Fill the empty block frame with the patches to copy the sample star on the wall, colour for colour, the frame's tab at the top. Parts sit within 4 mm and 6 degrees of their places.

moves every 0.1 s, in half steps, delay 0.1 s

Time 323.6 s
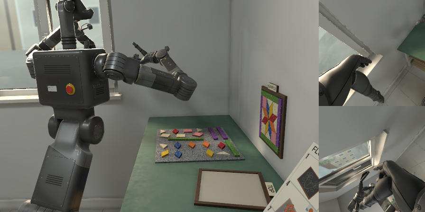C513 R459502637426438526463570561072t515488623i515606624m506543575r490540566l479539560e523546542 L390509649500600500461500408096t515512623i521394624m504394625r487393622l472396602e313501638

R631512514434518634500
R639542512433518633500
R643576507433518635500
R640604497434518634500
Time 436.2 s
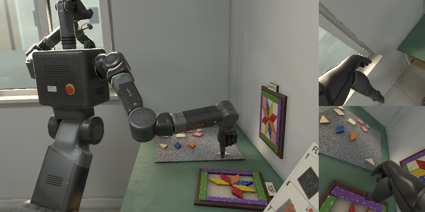C513 R559607498499600499533501594033t515513624i515580626m506543574r490540566l478539559e479563460 L390508649500600500461500408096t515512623i521394624m504394625r487393622l472396602e313501638

R511482643502536499500
R491486644502538499500
R472492639502538499500
R444498631502538499500
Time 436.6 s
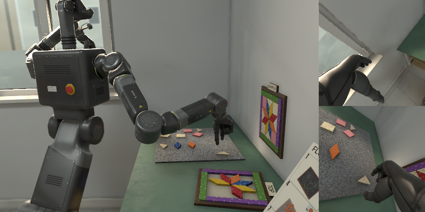C513 R560604525500600500555500583034t515513624i515580626m506543574r490540566l478539559e483567466 L390508649500600500461500408096t515512623i521394624m504394625r487393622l472396602e313501638

R423502620500538500500
R402508604500536500500
R389514586500534500500
R378520569502530499500
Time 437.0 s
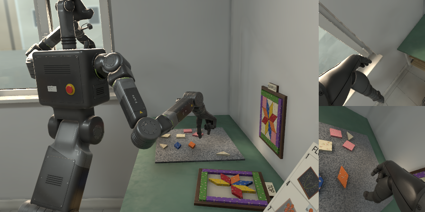C513 R545605547500600499574500568034t515513624i515580626m506543574r490540566l478539559e480575473 L390508649500600500461500408096t515512623i521394624m504394625r487393622l472396602e313501638

R375526556502526499500
R389530542500520500500
R412532528500516500500
R441532517498510501500
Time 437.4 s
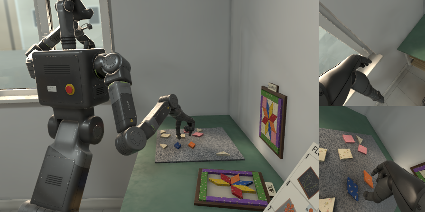C513 R522611557501600500584499555034t515513624i515580626m506543574r490540566l478539559e465585479 L390508649500600500461500408096t515512623i521394624m504394625r487393622l472396602e313501638

R462530510498506501500
R481526505
R491520502
R498512501500500500500
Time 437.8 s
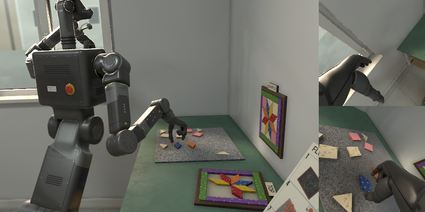C513 R515616559500600500586500551034t515513624i515580626m506543574r490540566l478539559e455588481 L390508649500600500461500408096t515512623i521394624m504394625r487393622l472396602e313501638

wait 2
R500498500
hold
R501504502t500505500i500494500
R500514503501498502500
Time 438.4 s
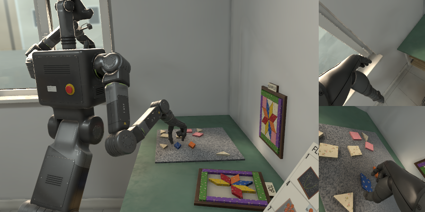C513 R515617559500600500586500551033t515513624i515580626m506543574r490540566l478539559e454588481 L390508649500600500461500408096t515512623i521394624m504394625r487393622l472396602e313501638

R500522503t500505500i500494500
R500524503t500504500i500493500
R500520503t500504500i500493500
Rt500504500i500493500
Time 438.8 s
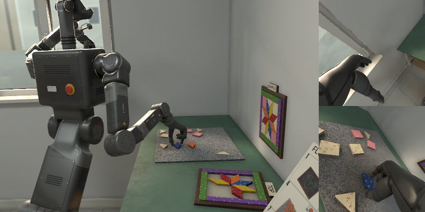C513 R514622559500600500586500552022t515520624i515571626m506543574r490540566l478539559e453588481 L390508649500600500461500408096t515512623i521394624m504394625r487393622l472396602e313501638

Rt500504500i500492500
Rt499500500i500497499
Rt500503499i501495498m500500499r500500499
Rm500500498r500501498l501500499
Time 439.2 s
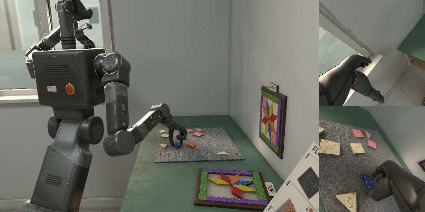C513 R514622560500600500586500552020t515520625i515567626m506543574r490540566l478539559e453588481 L390508649500600500461500408096t515512623i521394624m504394625r487393622l472396602e313501638

Ri500497499m500500497l501500498
Rm500500497r500501498
R501494502
R501488502
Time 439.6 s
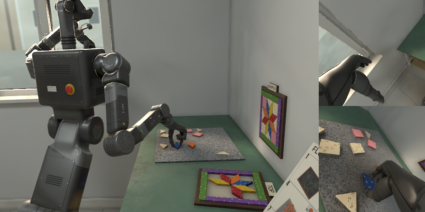C513 R514622559500600500586500552020t515520624i515567625m506544571r490541563l479539557e453588481 L390508649500600500461500408096t515512623i521394624m504394625r487393622l472396602e313501638

R504476492500502500500
R508466478500508500500
R517462448500520500500e497486474
R527464410500536500500e494468448
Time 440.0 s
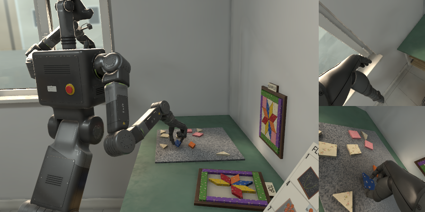C513 R515617557500600501587500549020t515520624i515567625m506544571r490541563l479539557e453587480 L390508649500600500461500408096t515512623i521394624m504394625r487393622l472396602e313501638

R534472381498546501500e479460440
R538478373500548500500e478450435
R538486370500550500500e473454445
R538490370499550498500e482446440
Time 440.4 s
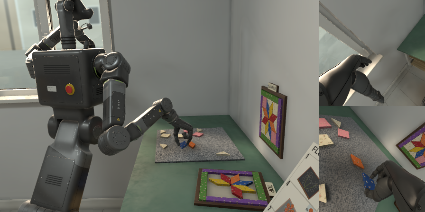C513 R522612534500600501598500521020t515520624i515567625m506544571r490541563l479539557e450580470 L390508649500600500461500408096t515512623i521394624m504394625r487393622l472396602e313501638

R538492373497552500500e480456454
R540494372497550500500e479468471
R538496370498552501500e474484488
R537500371500550500500e479492494
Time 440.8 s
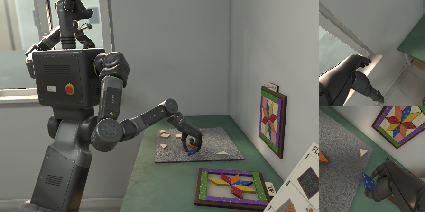C513 R530611506500600501599500483020t515520624i515567625m506544571r490541563l479539557e445571460 L390508649500600500461500408096t515512623i521394624m504394625r487393622l472396602e313501638

R538502373500550500500
R538506370499550498500
R540508372497550500500
R538512373497550500500
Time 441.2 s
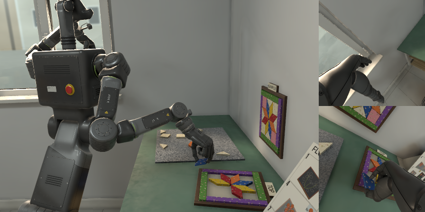C513 R537611484500600501589500455020t515520624i515567625m506544571r490541563l479539557e443571460 L390508649500600500461500408096t515512623i521394624m504394625r487393622l472396602e313501638

R536516383497546500500e523504502
R529518403499538498500e523502502
R521520428500528500500e520510509
R516522453500520500500e515520519
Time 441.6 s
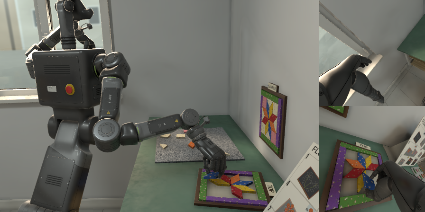C513 R543615462500600501573500431020t515520624i515567625m506544571r490541563l479539557e447571460 L390508649500600500461500408096t515512623i521394624m504394625r487393622l472396602e313501638

R508520472497512500500
R505516488497506500500
R502510496
hold
